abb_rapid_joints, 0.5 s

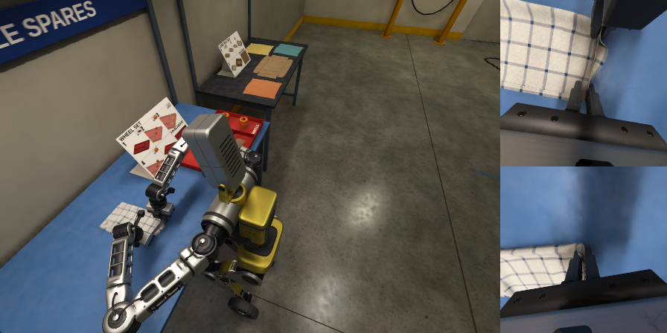R joints 112 -5 -111 91 -69 64 168, 370 106 14, 5 8 -100, -98 -16 -6, 8. L joints 89 71 -88 124 -82 73 -38, 373 211 24, 9 -33 -94, -100 -2 -9, 11. Torso joints 312. Base. Camera -219 475 1005, 25 -63 -74, -93 -37 0
T_ROB_R: MoveAbsJ [112.3,-4.7,-111.2,90.9,-69.3,63.6,168.4], vmax, fine, tool0;
T_ROB_R: g_MoveTo 7.6;
T_ROB_L: MoveAbsJ [89.0,71.1,-88.0,124.0,-81.9,72.7,-38.0], vmax, fine, tool0;
T_ROB_L: g_MoveTo 10.6;
Set_torso [312.1];
Set_base [0.0,0.0,0.0];

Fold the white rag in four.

T_ROB_R: MoveAbsJ [111.9,-4.7,-111.4,90.2,-69.3,63.7,167.8], vmax, fine, tool0;
T_ROB_R: g_MoveTo 2.5;
T_ROB_L: MoveAbsJ [89.0,71.1,-88.0,123.9,-81.9,72.7,-38.0], vmax, fine, tool0;
T_ROB_L: g_MoveTo 5.5;
Set_base [0.1,0.0,0.0];
